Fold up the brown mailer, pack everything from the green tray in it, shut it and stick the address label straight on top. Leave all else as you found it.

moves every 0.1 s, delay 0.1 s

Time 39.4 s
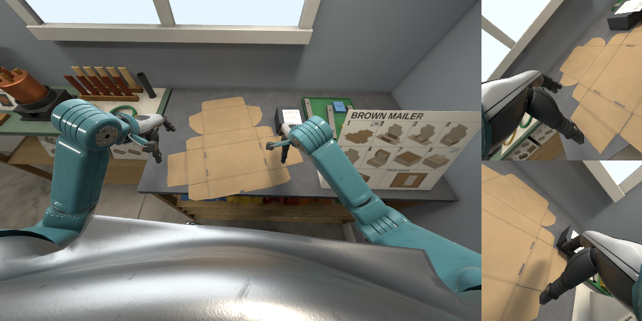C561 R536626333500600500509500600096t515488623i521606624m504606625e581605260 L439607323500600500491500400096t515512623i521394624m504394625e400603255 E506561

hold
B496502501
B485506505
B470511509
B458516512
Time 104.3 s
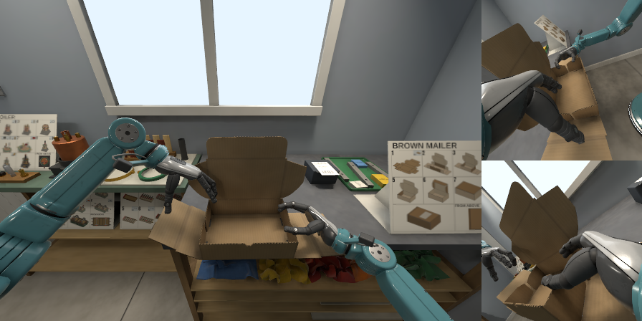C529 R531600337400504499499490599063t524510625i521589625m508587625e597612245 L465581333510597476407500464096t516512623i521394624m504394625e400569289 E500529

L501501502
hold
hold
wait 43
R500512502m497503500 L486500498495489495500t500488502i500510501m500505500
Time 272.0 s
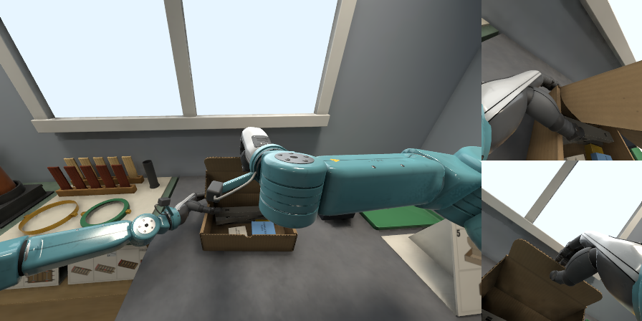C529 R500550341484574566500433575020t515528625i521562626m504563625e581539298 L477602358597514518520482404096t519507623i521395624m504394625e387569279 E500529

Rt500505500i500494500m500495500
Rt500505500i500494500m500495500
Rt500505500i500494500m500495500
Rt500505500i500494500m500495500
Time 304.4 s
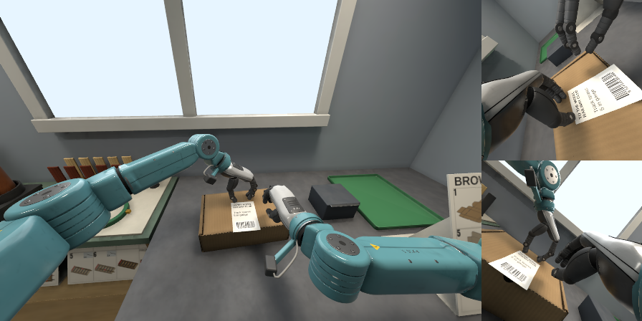C529 R522583338481582555488443581013t515533624i521561625m504561625e609565280 L499596357500600500406500467035t517478624i521428625m504428625e425555301 E500529

R545493530478497501500
R544494533479498500500 Lt494502500
R544495531480500499500
R541496526482500498500 Lt494503500
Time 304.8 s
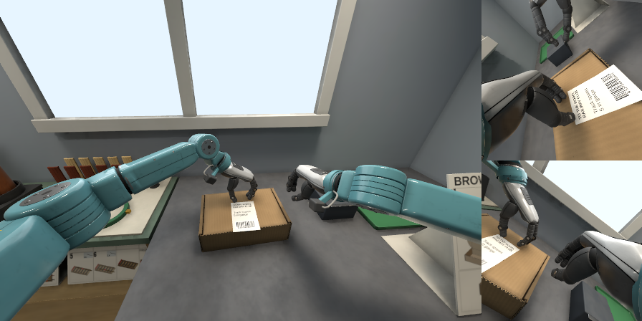C529 R541581349479594526485470594014t515532624i521561626m504561625e616554275 L499595357500600500406500467035t516478625i521428625m504427625e426555301 E500529

R534497521486500498500
R520499512492500499500 Lt494503500
Lm499500500
R500501501
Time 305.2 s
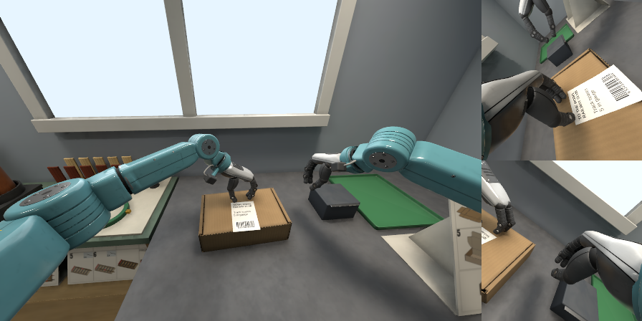C529 R553579355480597510485487598014t515532624i521561626m504561625e616552275 L499595357500600500406500467035t516478625i521428625m504428625e425555301 E500529

Lt493503499
hold
Lt494503500m501500500
R498501499t500497500i500503499m500503500
R487503491504500500500t500494500i500506499m500506500 Lt496503501
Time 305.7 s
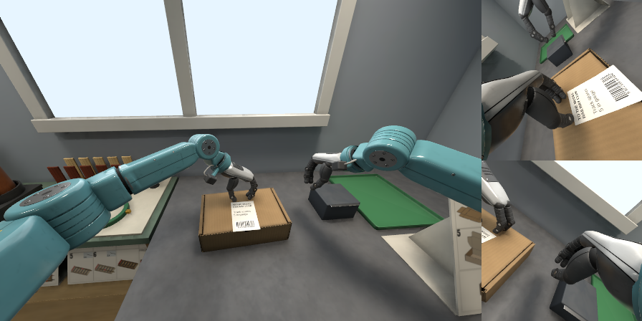C529 R553579355481598511485486598014t515532624i521561626m504561625e616552275 L499595357501600500406501467036t513479624i521428625m504428625e425555301 E500529

R474505481509500500500i500506500
R464508473513500500500e501506498 Lt497503500
R459509469514501500500
R456510467515501499500 Lt498504500
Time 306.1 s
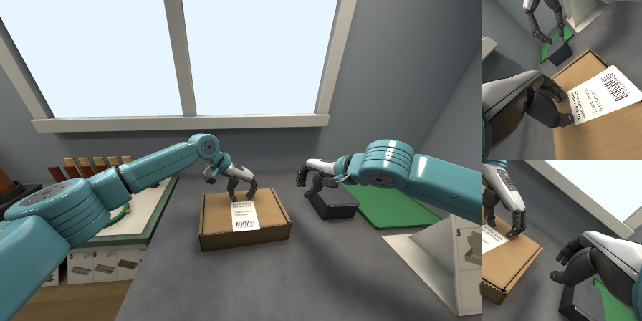C529 R541581347481595524485473595025t515527624i521567625m504567625e616555275 L499595357500600500406500467036t513478624i521428625m504428625e426555301 E500529

R455511468515501499500
R453511476515502499500 Lt498503501
R450512485514503498500e456523534 Lt499503501
R449515485513503497500e447523534
